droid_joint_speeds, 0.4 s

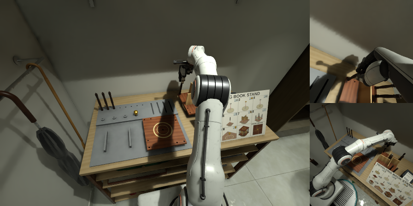R joints 20 42 60 -4 49 -27, 831 -234 1016, 0 0 -100, 98 -18 0, 3, tips 20 52 177, 34 75 178, 8 78 178, -14 61 80, -31 60 72. Torso joints 495. Base. Camera 25 139 1568, 72 -14 -67, -19 -98 0

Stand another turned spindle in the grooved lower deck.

[0.00, 0.00, 0.01, 0.01, -0.01, 0.00, 1.00, -0.002, -0.027, 0.007, 0.004, 0.012, 0.005, 0.001, 0.011, 0.007, 0.000, 0.000, 0.000, 0.000, 0.000, 0.000, 0.000, 0.000, 0.000, 0.000]
